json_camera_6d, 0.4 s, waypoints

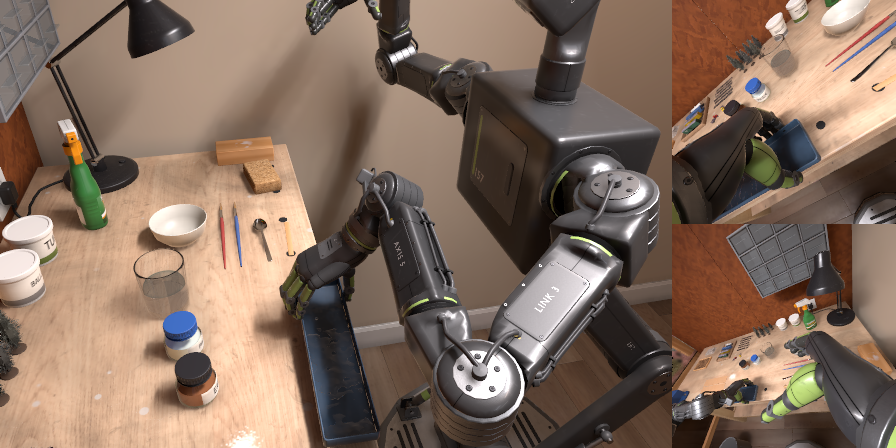R 15 -377 999, 0 91 -41, -99 5 10, 96, tips 15 -12 123, 21 106 124, 4 106 125, -13 107 122, -28 104 102. L -23 120 891, 0 79 62, 99 -10 13, 69, tips 16 -5 125, 21 -90 125, 4 -90 125, -12 -90 121, -27 -87 109. Camera 651, 0 -82 -57
{"right": {"position": [0.015, -0.377, 0.999], "rotation": [-0.107, -0.412, -0.905, -0.994, 0.045, 0.097], "gripper": 0.096, "thumb": [0.015, -0.012, 0.123], "index": [0.021, 0.106, 0.124], "middle": [0.004, 0.106, 0.125], "ring": [-0.013, 0.107, 0.122], "little": [-0.028, 0.104, 0.102]}, "left": {"position": [-0.023, 0.120, 0.891], "rotation": [-0.163, -0.607, 0.778, 0.987, -0.102, 0.128], "gripper": 0.069, "thumb": [0.016, -0.005, 0.125], "index": [0.021, -0.090, 0.125], "middle": [0.004, -0.090, 0.125], "ring": [-0.012, -0.090, 0.121], "little": [-0.027, -0.087, 0.109]}}

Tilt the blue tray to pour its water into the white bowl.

{"right": {"position": [0.015, -0.377, 0.999], "rotation": [-0.106, -0.411, -0.905, -0.994, 0.044, 0.096], "gripper": 0.096, "thumb": [0.015, -0.012, 0.123], "index": [0.021, 0.106, 0.124], "middle": [0.004, 0.106, 0.125], "ring": [-0.013, 0.107, 0.122], "little": [-0.028, 0.104, 0.102]}, "left": {"position": [-0.023, 0.115, 0.887], "rotation": [-0.162, -0.604, 0.780, 0.987, -0.102, 0.126], "gripper": 0.054, "thumb": [0.015, -0.036, 0.121], "index": [0.021, -0.074, 0.126], "middle": [0.004, -0.080, 0.124], "ring": [-0.012, -0.085, 0.122], "little": [-0.027, -0.086, 0.109]}}
